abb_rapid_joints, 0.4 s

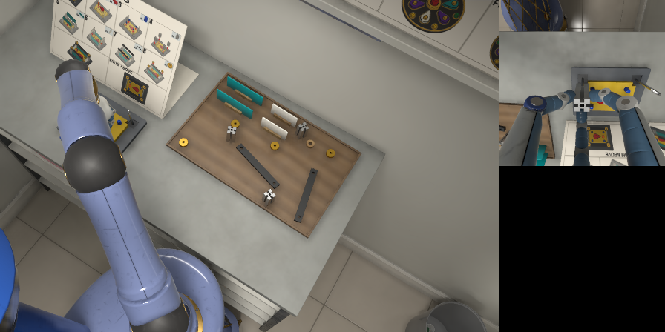R joints -56 37 -1 86 -1 57 -5, 361 424 968, 1 -3 -100, 48 87 -1, 22, tips 0 -20 146, 18 10 146, -15 8 146. Torso joints 563. Base. Camera 38 -134 2079, 38 16 -91, 53 -84 7
MoveAbsJ [-56.4,37.4,-1.4,86.2,-0.8,57.0,-5.4], vmax, fine, tool0;
g_MoveTo 22.2;
Set_thumb [0.0,-19.6,146.0];
Set_index [18.0,9.9,145.8];
Set_middle [-15.0,8.3,145.7];
Set_torso [563.2];
Set_base [0.0,0.0,0.0];

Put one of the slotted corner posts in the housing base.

MoveAbsJ [-56.1,41.1,-1.2,88.1,-0.9,51.4,-5.2], vmax, fine, tool0;
g_MoveTo 7.4;
Set_thumb [1.0,-6.6,140.0];
Set_index [3.6,-1.3,137.8];
Set_middle [-4.8,1.2,140.5];
